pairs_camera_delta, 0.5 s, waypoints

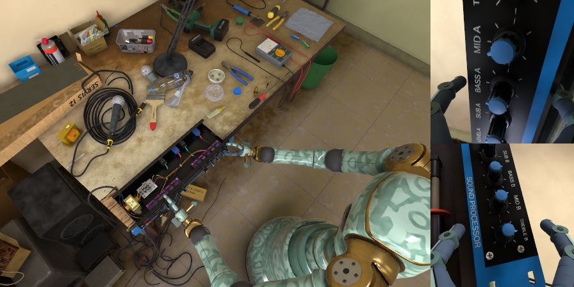R 38 20 973, -97 -14 -22, 26 -44 -86, 66, tips 0 -39 96, 0 39 97. L -168 184 871, -69 -71 13, -16 33 93, 72, tips 0 47 94, 0 -36 97. Camera 892, 3 -47 -88

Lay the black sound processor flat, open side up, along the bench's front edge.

R: position x=+10 y=+9 z=-9 thumb thumb_x=+0 thumb_y=+0 thumb_z=-1 index index_x=+0 index_y=+1 index_z=+0 | L: position x=+22 y=+22 z=-9 grip=-5 thumb thumb_x=+0 thumb_y=-8 thumb_z=+3 index index_x=+0 index_y=-2 index_z=+0
